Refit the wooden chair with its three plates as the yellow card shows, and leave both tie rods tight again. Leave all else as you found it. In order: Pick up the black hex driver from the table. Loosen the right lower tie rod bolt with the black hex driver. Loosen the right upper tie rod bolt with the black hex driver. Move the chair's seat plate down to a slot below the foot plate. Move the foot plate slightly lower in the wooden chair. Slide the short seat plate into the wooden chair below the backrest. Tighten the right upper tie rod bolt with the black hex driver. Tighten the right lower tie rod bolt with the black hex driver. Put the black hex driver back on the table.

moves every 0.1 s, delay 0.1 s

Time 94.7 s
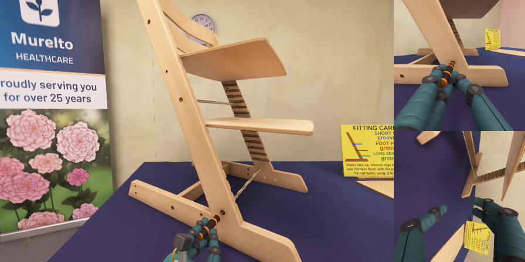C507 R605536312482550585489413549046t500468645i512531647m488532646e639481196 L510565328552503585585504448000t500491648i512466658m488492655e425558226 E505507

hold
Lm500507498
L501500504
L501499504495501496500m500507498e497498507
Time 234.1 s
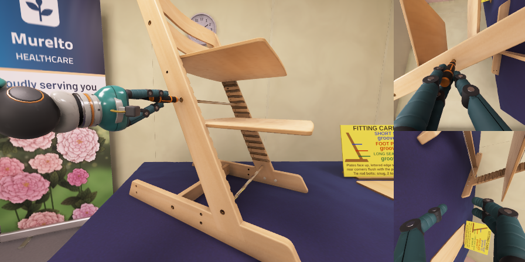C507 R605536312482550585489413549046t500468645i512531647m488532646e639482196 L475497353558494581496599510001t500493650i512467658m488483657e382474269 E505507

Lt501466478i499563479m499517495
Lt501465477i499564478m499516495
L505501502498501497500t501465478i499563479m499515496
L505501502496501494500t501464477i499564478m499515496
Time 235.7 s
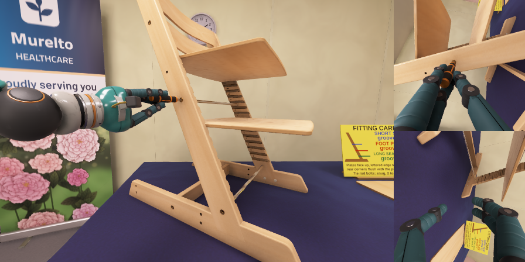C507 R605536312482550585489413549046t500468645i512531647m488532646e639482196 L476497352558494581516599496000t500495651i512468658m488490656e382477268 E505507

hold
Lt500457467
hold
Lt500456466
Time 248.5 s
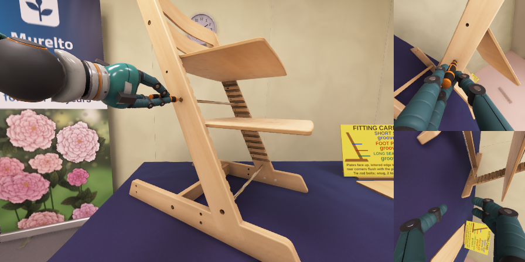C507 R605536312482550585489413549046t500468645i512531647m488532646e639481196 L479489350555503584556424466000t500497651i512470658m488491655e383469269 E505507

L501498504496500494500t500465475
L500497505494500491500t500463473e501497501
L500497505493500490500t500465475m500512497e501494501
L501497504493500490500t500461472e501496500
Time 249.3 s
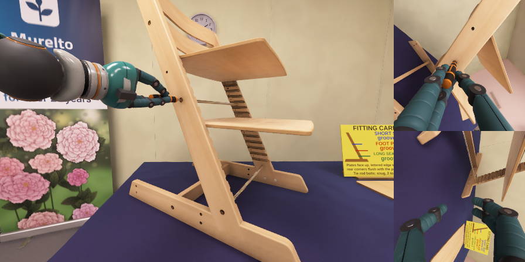C507 R605536311482550585489413549046t500468645i512531647m488532646e639482196 L479489350555502584545415473000t500498651i512472658m488489656e383468269 E505507

L502498504497501498500t500460472m500515496
L501498504495501495500t500463474m500516495
L500498504492501491500t500459471e501494500
L500497505491501490500t500461474m500517495e501493500
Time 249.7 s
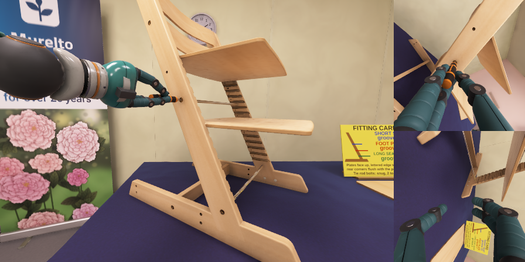C507 R605536312482550585489413549046t500468645i512531647m488532646e639482196 L479488351555503583543413475000t500498651i512472658m488489656e382468268 E505507

L501497505492501490500t500460473e501496500
L501498504494500492500t500459472m500518495
Lt500461473m500519494
Lt500460473m500520494
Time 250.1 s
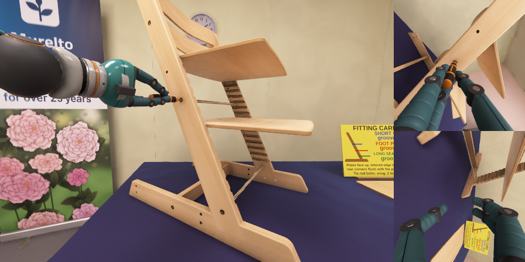C507 R605536312482550585489413549046t500468645i512531647m488532646e639482196 L478488351556504583535408480001t500498651i512472658m488488656e382466268 E505507

Lm500521494
L501498504t500461474
L501498505494500494500t500460473m500522493
L500498505492500491500e500496500
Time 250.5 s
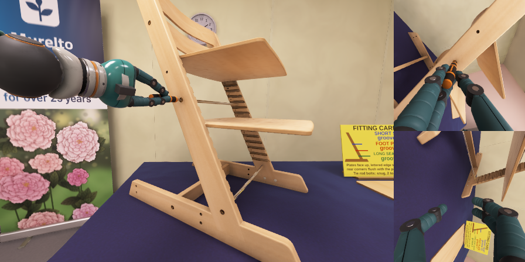C507 R605536312482550585489413549046t500468645i512531647m488532646e639482196 L478488351556504583534408481001t500498652i512472658m488488656e382467268 E505507

L500498505491500489500e501495500
L500497505492500490500t500460474m500523493e500497500
L500497505494500493500
Lm500523492
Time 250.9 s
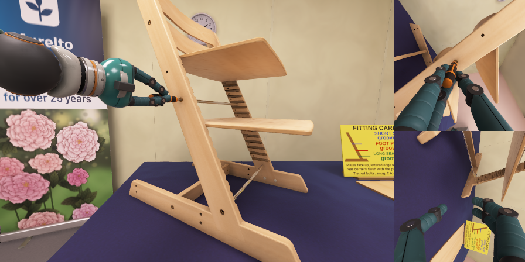C507 R605536312482550585489413549046t500468645i512531647m488532646e639481196 L478488351557505582523403490001t500498652i512472658m488489656e382466268 E505507

Lm500523493
Lt500460474
Lm500521492
L500498505497500495500m500520493
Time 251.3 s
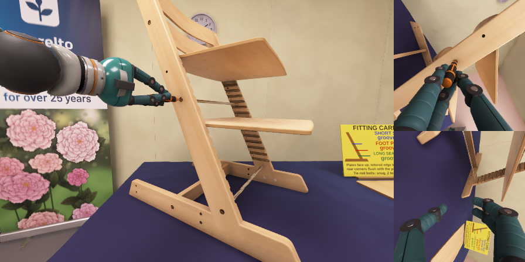C507 R605536312482550585489413548046t500468645i512531647m488532646e639481196 L478488351557505582522403491000t500498652i512471658m488494655e382466268 E505507

L499498506494500492500t500461474m500519493
L499498506493499491500m500518493
L499498506494499491500m500519492
L499499505496500493500t500462474m500518492e501499501
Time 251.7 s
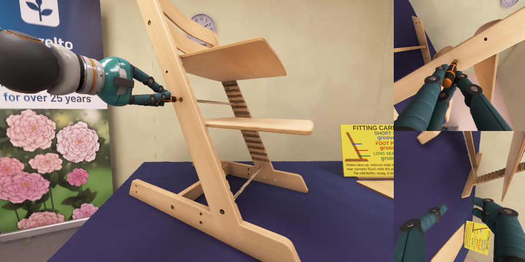C507 R605536312482550585489413549046t500468645i512531647m488532646e639481196 L478488351557505582513401497000t500497652i512471658m488495655e381467267 E505507

L500499505m500516493e502498501
L500499505498499498500t500462473m500512495e502499501
hold
Lt500461472
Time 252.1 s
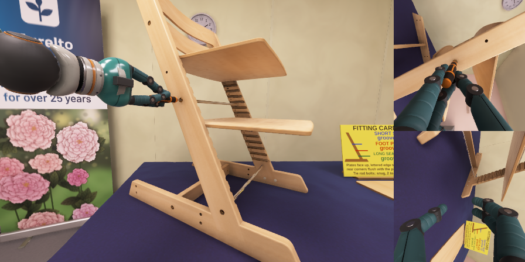C507 R605536312482550585489413548046t500468645i512531647m488532646e639482196 L477488351557505582510400499000t500497651i512471658m488495654e381466267 E505507

L500499505498500497500t500460471m500511496
L500499505497500494500t500464475m500510496e501500502
L499499505495499491500t500464474m500509496e501499502
L499499506493499489500m500509497e501500501
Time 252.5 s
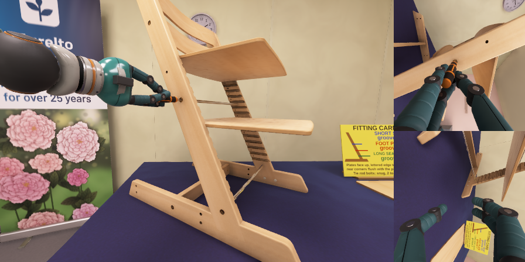C507 R605536311482550585489413549046t500468645i512531647m488532646e639481196 L477487352558505581506400501000t500497651i512471658m488495654e381466267 E505507

L499499506493499489500e501500500
L500499505495500492500t500463474m500509497e501501501
Lt500463473m500508497
L501500504m500508498
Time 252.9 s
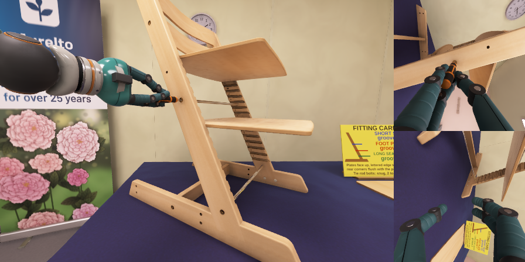C507 R605536311482550585489413549046t500468645i512531647m488532646e639481196 L477487352558505582496400508000t500498651i512471658m488494654e381465267 E505507

L501500504499500498500
L501500503t500462472
L501500502500500499500m500505499
L501499501500500500500
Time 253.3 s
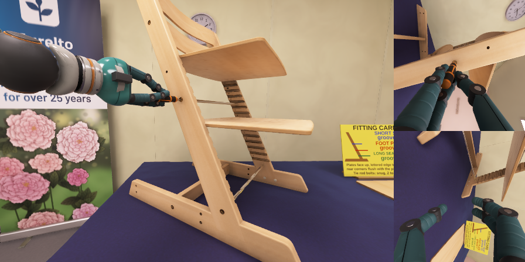C507 R605536312482550585489413549046t500468645i512531647m488532646e639481196 L476487352557504582496400508000t500497651i512471658m488493655e381465267 E505507

L501499501500501500500t500461472m500504499
Lt500461471
Lm500504499
hold
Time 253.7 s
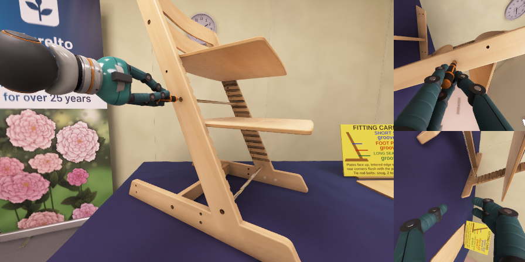C507 R605536312482550585489413549046t500468645i512531647m488532646e639481196 L477487352557504582497400507000t500497651i512471658m488493655e381465267 E505507

Lt500460470m500503499
hold
Lt500469480i500529495m500485502
Lt500494496i500476497m500476503
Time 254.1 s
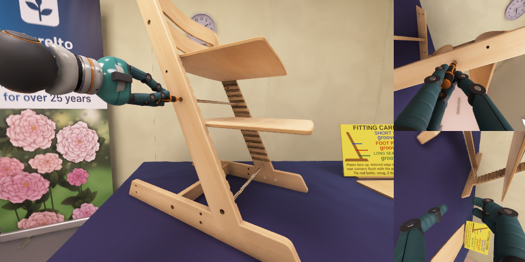C507 R605536312482550585489413549046t500468645i512531647m488532646e639481196 L477487352557504582497400507000t500497651i512470658m488493655e381465267 E505507

Lt500513501i500490499m500487501
Lt500516501i500490498m500487501
Lt500518502i500490497m500488500
L499503502t500511500m500488500
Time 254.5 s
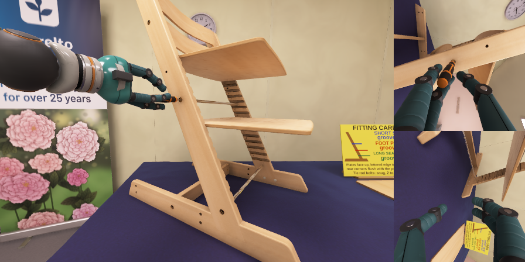C507 R605536311482550585489413549046t500468645i512531647m488532646e639481196 L477486352558504582496400507019t500506650i512458656m488482656e381465267 E505507

Lt500498497i500490497m500488499
Lt500492495i500494497m500489499
Lt500491496i500498498m500489498
Lt500496499i500502498m500489498
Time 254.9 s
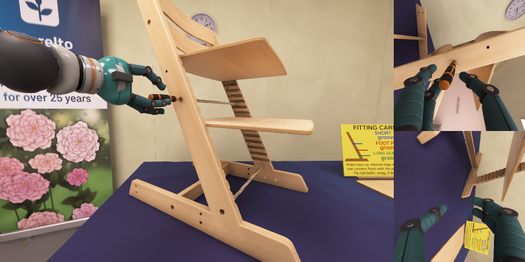C507 R605536312482550585489413549046t500468645i512531647m488532646e639481196 L477487352558504582496400508031t500506647i512448653m488469656e381465267 E505507

Lt500500499i500499497m500489497
Lt500501498i500497497m500490497
Li500497497m500490496
Lt500501498i500500497m500490496
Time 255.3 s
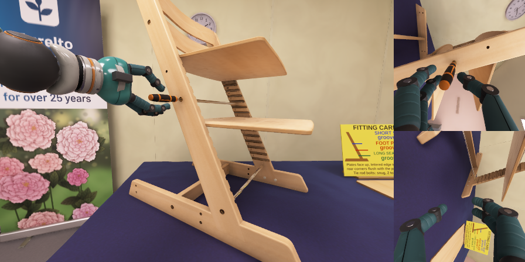C507 R605536311482550585489413549046t500468645i512531647m488532646e639481196 L477487352558504582496400508035t500505645i512447650m488458653e381465267 E505507

L499499498m500492496
L497498495i500502498m500497496
L493498490m500501497
L489499486
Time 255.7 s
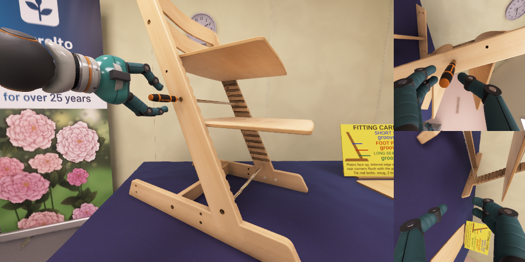C507 R605536312482550585489413549046t500468645i512531647m488532646e639481196 L476486351558504581496400508038t500505644i512449647m488451648e380465266 E505507

L488499483502500502500
L488500481504500506500
L491500484507500511500
L494500488511500517500
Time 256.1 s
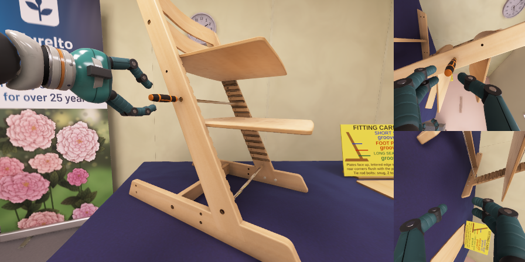C507 R605536312482550585489413549046t500468645i512531647m488532646e639481196 L471486343557504582503400504037t500505644i512449647m488452647e376463260 E505507

L499501492515500522500
L502501495518499526500
L504503496519500527500e506490505
L504503496519500528500
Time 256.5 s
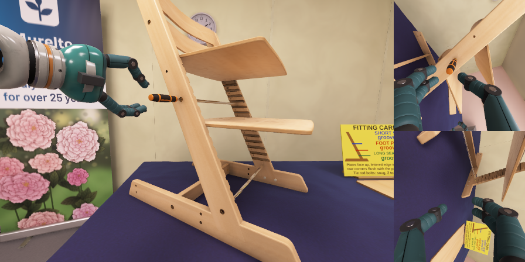C507 R605536312482550585489413549046t500468645i512531647m488532646e639481196 L470487340555504583536409481037t500505644i512449647m488452647e375460258 E505507

L504504497519500528500
L504504497519500528500
L503505498519500528500
L503506498520500528500
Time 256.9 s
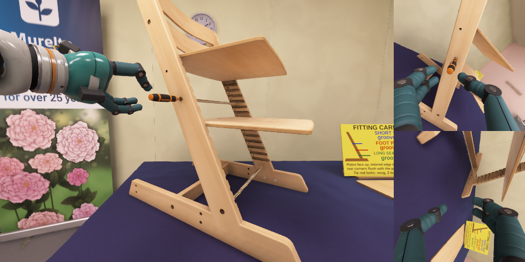C507 R605536312482550585489413549046t500468645i512531647m488532646e639481196 L472488338554503584569441458037t500505644i512449647m488452647e378457260 E505507

L503506499520500528500e508495507
L502506499519500528500e508494506
L501506499519500528500e507495505
L500508500519500528500e507497506
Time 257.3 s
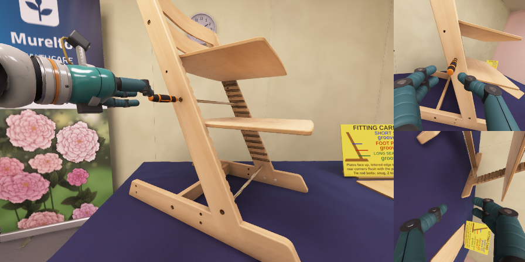C507 R605536311482550585489413549046t500468645i512531647m488532646e639481196 L473491338553500585584489447037t500505644i512449647m488452647e381455263 E505507

L499506501519500528500e506496505
L499507501519500527500e506496505
L499506501520500527500
L498506502520500528500
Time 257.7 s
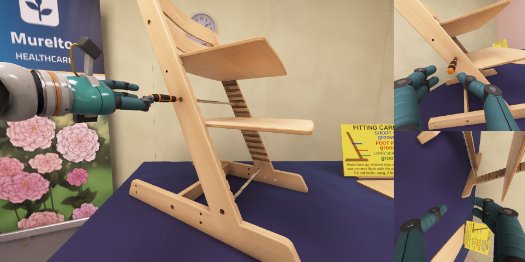C507 R605536312482550585489413549046t500468645i512531647m488532646e639481196 L473494338554498584578539451037t500505644i512449647m488452647e383453265 E505507

L496506502519500528500
L496504502519500528500
L496504503519499528500
L496504503519500527500e501500501
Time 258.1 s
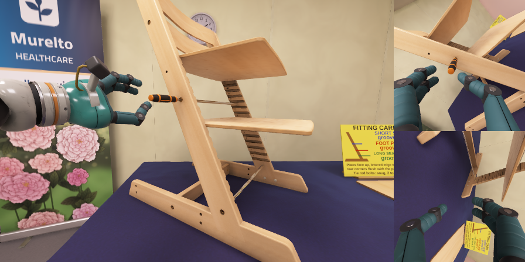C507 R605536312482550585489413549046t500468645i512531647m488532646e639481196 L471496339555496583552580469037t500505644i512449647m488452647e385452267 E505507

L495503503519500528500e496504498
L494503504519499528500e495504497
L494500504520500528500e495503496
L495499504520500528500e495502496
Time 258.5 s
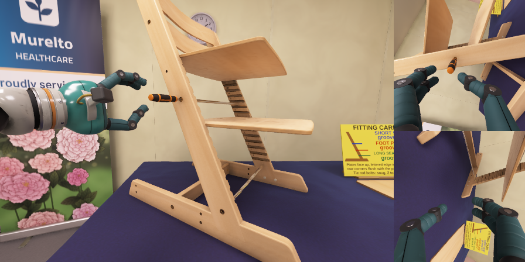C507 R605536312482550585489413548046t500468645i512531647m488532646e639481196 L469497341557495582514599497037t500505644i512449647m488452647e385453266 E505507

L495501504519500528500e497500497
L494498504519500528500e495500495
L495497503519500528500
L495498503519500527500e497499496
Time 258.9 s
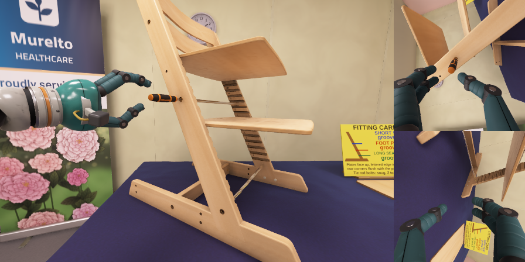C507 R605536312482550585489413549046t500468645i512531647m488532646e639481196 L466497342559496581472593525037t500505644i512449647m488452647e382453264 E505507

L496495503520500527500e495498494
L495496503519500528500e498495495
L497496502519500528500e496498495
L498493502520500528500
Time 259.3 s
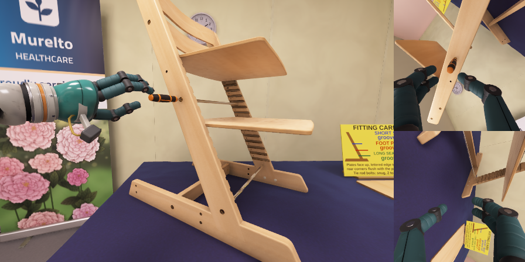C507 R605536311482550585489413549046t500468645i512531647m488532646e639481196 L465495343561497579439562549037t500505644i512449647m488452647e381452263 E505507

L497495502519499528500
L498493502519500527500e498496495
L499495501517500525500e497498495
L499496500514500521500
